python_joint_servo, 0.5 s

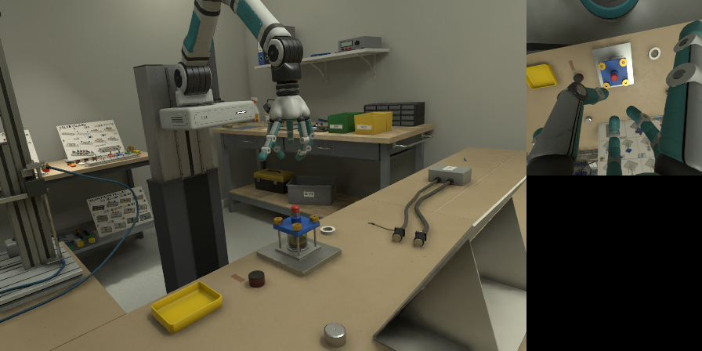R joints 12 35 97 0 47 -33, 609 -115 295, 0 0 -100, 93 36 0, 40, tips 0 -28 147, 113 -37 129, 17 23 147, -16 23 146, -113 -37 129. Torso joints 842. Camera 1165 -801 465, -68 70 -25, 73 68 -8
arm.servo_j([0.207, 0.618, 1.702, -0.002, 0.819, -0.577])
arm.gripper.move(0.040)
arm.move_thumb(0.000, -0.028, 0.147)
arm.move_index(0.113, -0.037, 0.129)
arm.move_middle(0.017, 0.023, 0.147)
arm.move_ring(-0.016, 0.023, 0.146)
arm.move_little(-0.113, -0.037, 0.129)
torso.move(0.842)

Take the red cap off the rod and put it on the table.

arm.servo_j([0.207, 0.608, 1.703, -0.002, 0.827, -0.577])
arm.move_index(0.113, -0.036, 0.129)
arm.move_middle(0.016, 0.023, 0.146)
arm.move_little(-0.113, -0.036, 0.129)
torso.move(0.790)
